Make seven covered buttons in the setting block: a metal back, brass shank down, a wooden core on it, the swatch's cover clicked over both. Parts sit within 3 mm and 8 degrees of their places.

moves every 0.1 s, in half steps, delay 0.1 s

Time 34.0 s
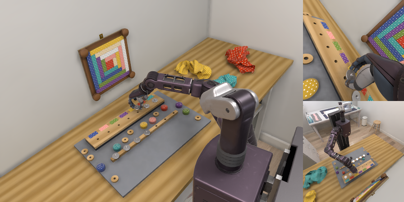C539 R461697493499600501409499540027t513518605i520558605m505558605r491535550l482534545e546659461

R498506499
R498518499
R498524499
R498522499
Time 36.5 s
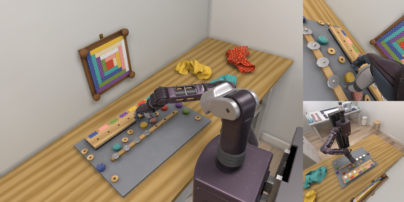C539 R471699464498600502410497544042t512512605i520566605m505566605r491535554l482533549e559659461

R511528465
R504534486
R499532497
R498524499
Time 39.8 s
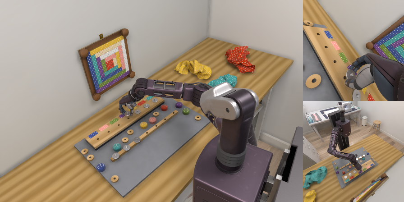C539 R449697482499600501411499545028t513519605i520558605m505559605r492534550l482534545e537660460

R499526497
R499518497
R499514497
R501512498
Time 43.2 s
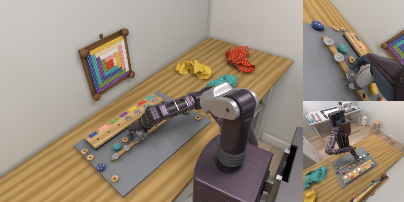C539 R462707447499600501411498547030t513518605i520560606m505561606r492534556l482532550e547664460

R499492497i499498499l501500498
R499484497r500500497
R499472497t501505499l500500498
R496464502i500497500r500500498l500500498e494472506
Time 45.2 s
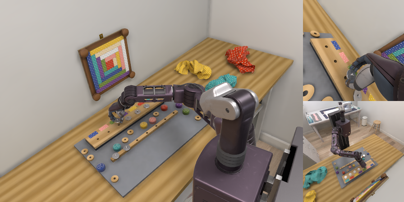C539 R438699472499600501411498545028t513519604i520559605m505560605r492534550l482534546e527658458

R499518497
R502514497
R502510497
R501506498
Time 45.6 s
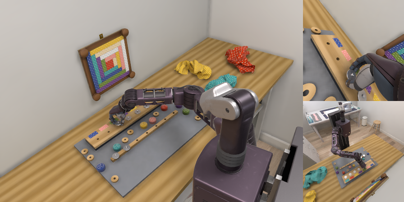C539 R438703471499600501411498545028t512519604i520559605m505560605r492535549l482534545e527660457

hold
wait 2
Rt500502500i500499500m500498500
R500498496500502500500t500501500i500499500m500499500
R499498497500504500500t500498500i500502500m500502500
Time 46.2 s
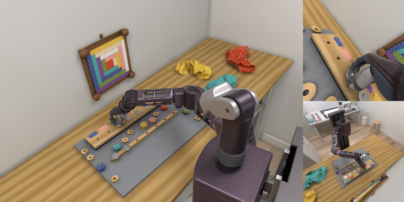C539 R438703472499600501411498545028t512519604i520559605m505560605r492535549l482534545e527660457

R499496497t500496500i500505500m500505500
R501486498500504500500t500494500i500508500m500507500r500500501l500500501
R504476493500506500500t501496500i500506500m500505500r500499504l500499503
R511472469500516500500
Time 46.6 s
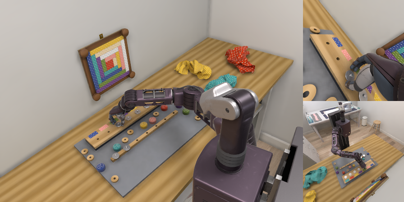C539 R438703471499600501412498547036t512515604i520563606m505564606r492535549l482534545e527660457

R520474442502528501500r500499504l501499503
R524482426502534501500e502488504
R527490421500536500500e492474502
R527496421498536499500m500499500r500500501l500500501e486462501
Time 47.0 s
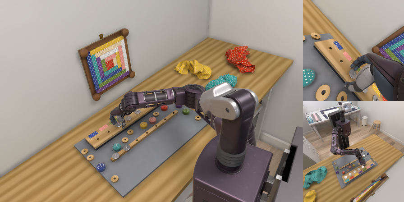C539 R441698462498600502421498561041t513513604i520566606m505567606r492534554l482532548e528658458

R527500418498536499500e470430496
R525506417499536497500l500500501
R527510421499536497500r500500501e442384473
R525514438501532498500e441400463
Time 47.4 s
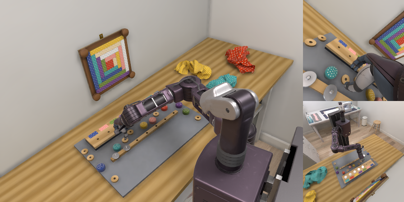C539 R447698446499600502439498579041t513513604i520566606m505566606r492534555l482532549e522646457

R520518458501528498500e449430464
R511526477498518499500e462464471
R503532490e474484480
R500530496e484496488
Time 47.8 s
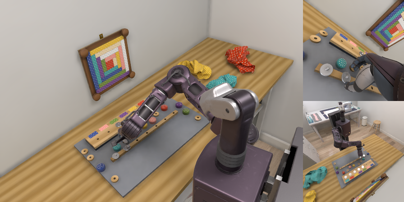C539 R451702436499600502455498589041t513513604i520566606m505566606r492534556l482532550e512631450

R499522497e490502494
R499512497e495500497
R501504498
hold
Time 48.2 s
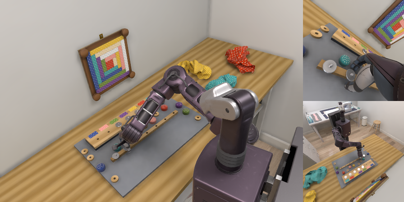C539 R450707436500600501456499590041t513513604i520566606m505566606r492534556l482532550e510630449

hold
hold
R499498497t500505501i500495500m500494500
R499498497500498500500e493488492
R499498497500496500500t500505500i500494500m500494500e495484493
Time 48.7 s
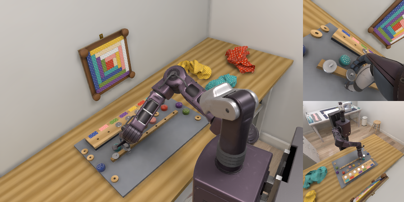C539 R450707436500600501456499590037t513515605i520564606m505563606r492534556l482532550e510630449

Rt500505500i500494500m500496500e497486494
R501498498503496499500t500504499i500497499m500497499
Rt500506499i500498499m500497499r500500498l500501498
R499492497500498500500l500500498
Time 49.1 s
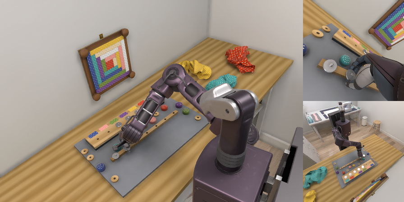C539 R450707437500600502453498588028t513518605i520559605m505559606r492534555l482532550e509627447

R499484497t500506499i499498500m500496499r500500497
R499472497l500500498
R497464501500498500500r500500498
R479458520500494500500
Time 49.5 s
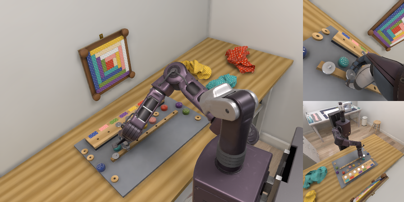C539 R450703436500600502453498588028t513519605i520559605m505559605r492534552l482533547e510625447

R459456543500488500500r499501498l500501499
R442466559500486500500
R434478566502484501500
R433492567502484501500t500507499i500497500
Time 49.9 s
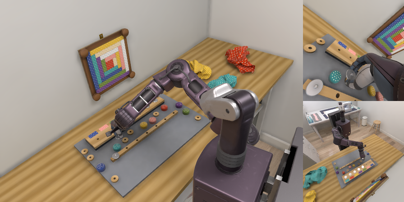C539 R441696446500600501446499584028t513519605i520559605m505559605r491535551l482534546e512623448

R434498566502484501500r500500499l501500499
R446506557502486501500
R460512541502488501500e481526493
R479508520e485512494
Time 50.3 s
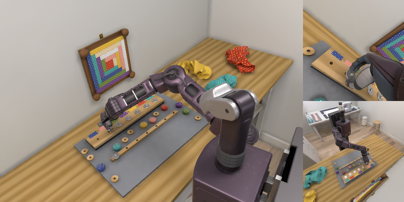C539 R429696459500600502437499578027t512519605i520559606m505559605r491535550l482534545e508629447

R493502505
hold
hold
R501514498
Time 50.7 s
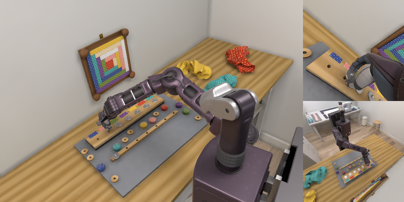C539 R427697461499600502435498576027t512519605i520559606m505559605r491535550l482534545e507630447

R501528498
R499528497500498500500
R499518497
R499514497
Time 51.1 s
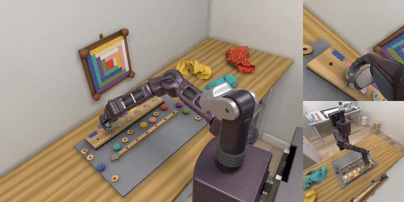C539 R427702461499600502435498576027t512519605i520559606m505559605r491535550l482534545e506633447

R501510498
hold
hold
hold
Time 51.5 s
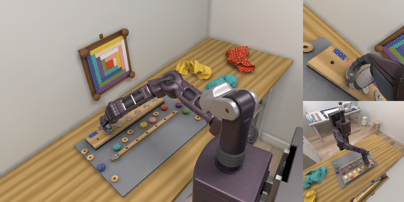C539 R427703461499600502435498576027t512519605i520559606m505559605r491535550l482534545e506634447

Rt500503499i500499499m500498499
R499500497500498500500t501500500i500499500m500499500
Rt500498500i500502500m500502500
R501498498500496500500t500496500i500505500m500505500
R502486497500496500500t500493500i500509500m500508500r500500501l500500501
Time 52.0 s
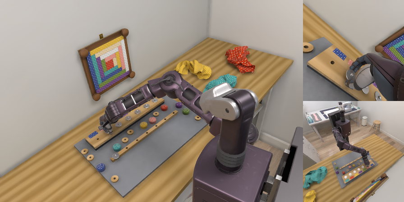C539 R427703461499600502434498575029t513518605i520559606m505559606r491535550l482534545e506634447

R503474490500496500500t500493500i500506500m500506500r500500502l500500502
R513470461500494500500t500497500m500503500l500500503
R526474427500490500500r500500502e519462504
R532482405500488500500t500501500i500499500e513464501
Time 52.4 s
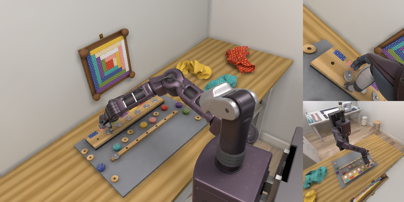C539 R428700458499600502432498573043t512511605i520567606m505567606r492535551l482534547e508632448

R535492400500488500500r500500502l500500501e506472497
R534502397500488500500l500500501
R534510402498488499500r500500502
R528516417498488499500l500500501
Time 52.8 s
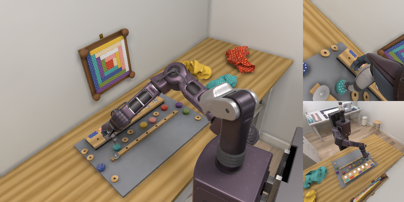C539 R435698439499600502426498567042t512512605i520566606m505567606r492535553l482534548e509625447

R522520439498490499500
R511528465r500499501
R504534486500498500500
R499532497l501499500e490514497
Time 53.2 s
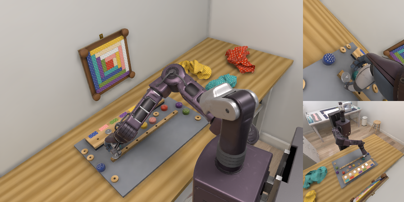C539 R439702426499600501421498562042t512512605i520566606m505567606r492534555l482534549e507627446

R501524498
hold
R501502498l500500501
hold
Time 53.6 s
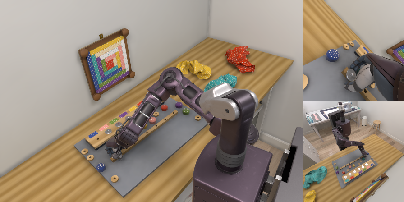C539 R439707426499600501421498562042t512512605i520566606m505567606r492533555l482533549e506630446

hold
hold
R499500497501498498500t500505500i500494500m500495500
hold
R501498498500498500500t500505500i500494500m500494500
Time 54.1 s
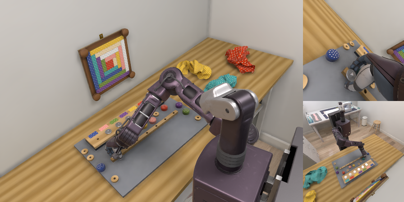C539 R439707426499600501421499561037t513514605i520563606m505564606r492533555l482533550e506630446

R501498498500496500500t500505500i500495500m500494500
R501498498500496500500t500505500
Rt500502499i500498499m500499499
R500492496500498500500t500506499i499497499m500498499r500501498l500500498
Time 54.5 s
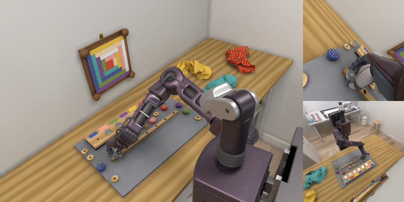C539 R439707426499600501420499559028t513518605i520558606m505559606r492533555l482533550e506630446

R500484496r500500497
R499472497t501507499i499496499m500497499l501500498
R496462502r500500498l501500498
R479456520r500500498
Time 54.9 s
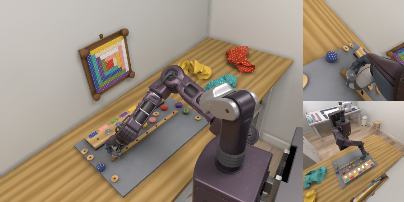C539 R439703426499600501419499559028t512519605i520558605m505559605r492534553l482533548e507628446

R459458543r500500498l500500498
R442468559e493490492
R434480566500498500500
R430490568502498501500
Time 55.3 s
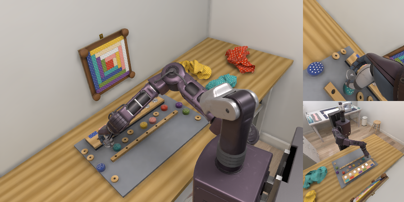C539 R430696435500600501419499559027t513519605i520558605m505559605r492533551l482533546e507625446

R436498567t500506499r500501499l500501499
R446506557
R460512541
R477510519
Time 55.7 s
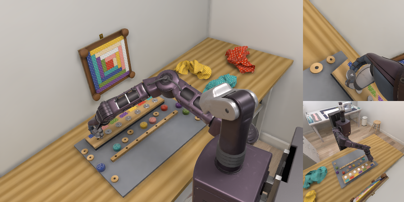C539 R418696448500600501419499558027t513519605i520558605m505559605r492534550l482534545e502630443

R493502505
hold
hold
R501500498
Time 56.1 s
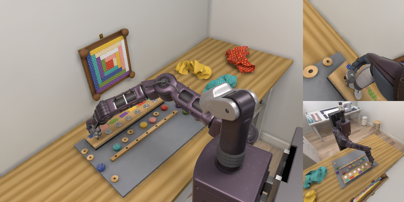C539 R416697450499600501419499558027t512519605i520558605m505559605r492534550l482534545e500633442

hold
R501502498
R499512497
R498522499e491510495
R498524499
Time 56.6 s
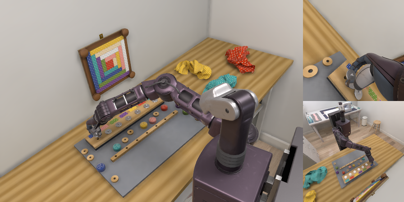C539 R416698450499600501419499558027t512519605i520558605m505559605r492534550l482534545e500634442

R499520497
R502514497
R501510498
R501506498
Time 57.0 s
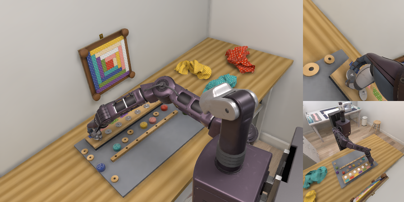C539 R415703450499600502419499558027t512519605i520558605m505559605r492534550l482534545e499636441

hold
hold
R501500498500498500500t500505499i500497500m500498500
R501500498500496500500t500502500i500499500m500499500
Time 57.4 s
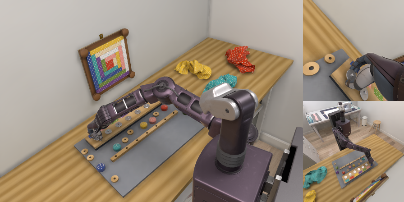C539 R415704450499600501419498558027t512519605i520558605m505559605r492534550l482534545e499636441

R501500498500496500500t500499500i500501500m500501500
R501496498t500496500i500503500m500503500
R502486497500496500500t500494500i500505500m500505500
R497476494
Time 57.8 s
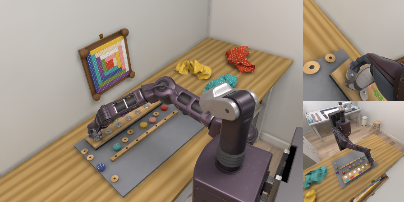C539 R415703451499600501417499556032t512516605i520560605m505561605r492534550l482534545e499636441

R479476476500494500500t500498500i500504500r500500502l500500501
R459482455500490500500l501499502
R447496444500488500500m500501500l500499503
R447506444500488500500r500500502
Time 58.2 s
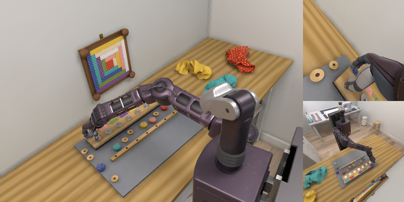C539 R410699445499600501414499551039t512513605i520565605m505564605r492534552l482533547e497636439

R459516455500488500500l500499502
R472520468500490500500r500500502l500500501
R487514483r500500502l500500501
R495504493l500500501
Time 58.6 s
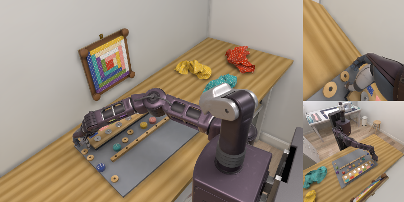C539 R402703437500600501411500545039t512513605i520565605m505565605r492534554l482533549e489641431

hold
R501498498r500500501
hold
R501508498
R501524498
R499534497
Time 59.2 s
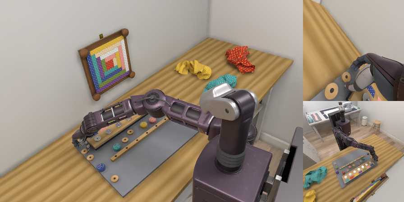C539 R402704437500600501411499545039t512513605i520565605m505565605r492534555l482533550e489642430

R499530497
R499518497
R501508498
hold
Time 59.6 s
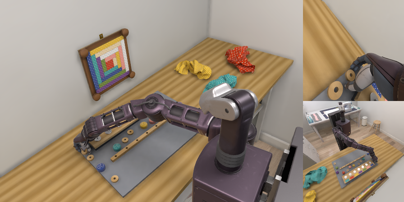C539 R402710437500600501411499545039t512513605i520565605m505565605r492534555l482533550e488647429

R502500497
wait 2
Rt501506500i500494500m500494500
R501500498500502500500t501502500i500498500m500498500
R498500499500504500500t501508499i500496499m500496499r500500499
